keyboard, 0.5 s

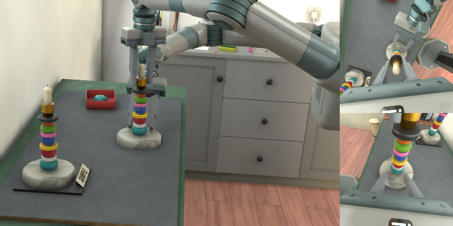R -52 690 1690, -7 70 -71, -100 0 9, 58. L -56 530 1654, -1 100 0, 89 1 46, 43. Camera 743, 2 36 93, 100 -6 0

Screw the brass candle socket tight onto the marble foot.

L> x43
